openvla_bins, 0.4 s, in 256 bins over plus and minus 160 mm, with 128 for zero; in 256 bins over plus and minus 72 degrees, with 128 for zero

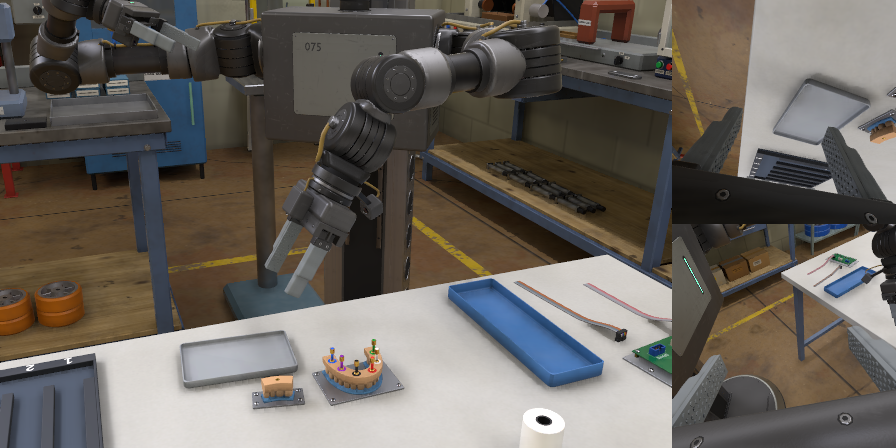R -272 -315 1179, 89 46 -1, -15 27 -95, 110. L -69 68 906, -48 87 12, 40 34 -85, 73. Camera 480, 0 -93 -37

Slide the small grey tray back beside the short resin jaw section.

128 128 128 128 128 128 255 152 81 151 129 113 121 255
